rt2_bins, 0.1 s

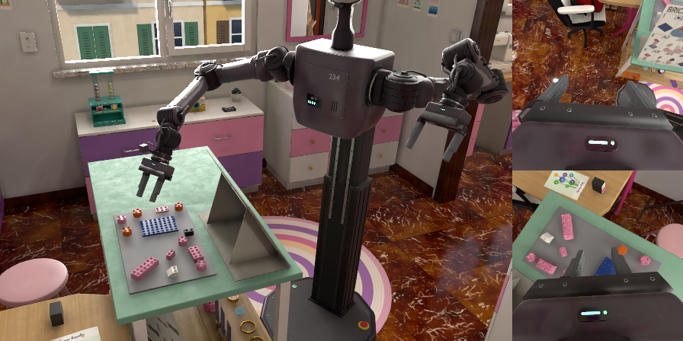R 597 -356 173, 59 8 -80, 12 -99 -1, 50. L 258 416 467, 55 -11 -83, -34 -94 -10, 110. Base. Camera 1404 782 961, -69 -57 -45, -64 76 2

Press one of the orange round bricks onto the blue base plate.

0 132 119 117 128 132 115 139 128 128 128 128 128 128 0 128 128 128
